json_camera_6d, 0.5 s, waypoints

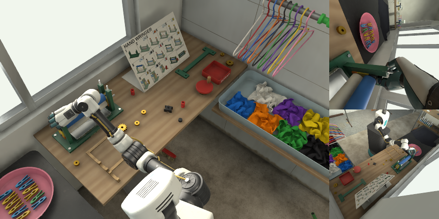R -491 57 1364, -61 15 78, -57 60 -56, 14, tips 20 38 124, 22 62 124, 4 74 125, -13 74 122, -27 76 109. Base. Camera 1255, 0 -62 -78
{"arm": {"position": [-0.491, 0.057, 1.364], "rotation": [0.555, 0.782, 0.283, -0.566, 0.605, -0.560], "gripper": 0.014, "thumb": [0.020, 0.038, 0.124], "index": [0.022, 0.062, 0.124], "middle": [0.004, 0.074, 0.125], "ring": [-0.013, 0.074, 0.122], "little": [-0.027, 0.076, 0.109]}, "base": [0.000, 0.000, 0.000]}

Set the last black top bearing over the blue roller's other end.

{"arm": {"position": [-0.491, 0.057, 1.365], "rotation": [0.555, 0.782, 0.283, -0.566, 0.605, -0.560], "gripper": 0.040, "thumb": [0.017, 0.021, 0.125], "index": [0.021, 0.072, 0.125], "middle": [0.004, 0.078, 0.125], "ring": [-0.013, 0.078, 0.122], "little": [-0.027, 0.081, 0.109]}, "base": [0.000, 0.000, 0.000]}
